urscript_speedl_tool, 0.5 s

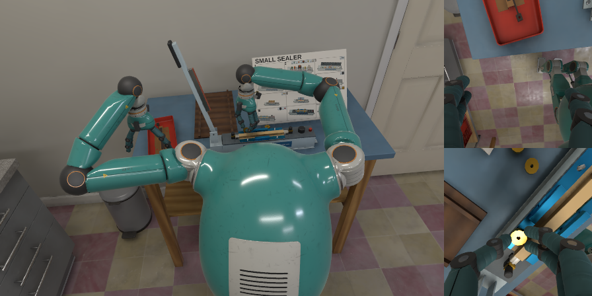R 44 733 958, -2 100 -1, 72 0 -70, 17, tips 0 -17 146, 12 16 146, -12 16 146. L -308 653 771, 0 100 0, 99 0 -11, 126, tips 0 75 145, 12 -74 147, -12 -74 147. Base. Camera 826, -5 66 75, 100 8 0

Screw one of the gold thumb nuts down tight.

speedl(in_tool([0.001, -0.001, 0.013, -0.01, 0.01, -0.04]), a=5) # right
rq_move(255) # right
set_thumb([0.000, 0.012, -0.003]) # right
set_index([0.000, -0.009, -0.002]) # right
set_middle([0.000, -0.008, -0.002]) # right
speedl(in_tool([0.000, 0.000, 0.000, 0.00, 0.00, 0.00]), a=5) # left
rq_move(0) # left
set_thumb([0.000, 0.000, 0.000]) # left
set_index([0.000, 0.000, 0.000]) # left
set_middle([0.000, 0.000, 0.000]) # left
set_base([0.000, 0.000, 0.000])
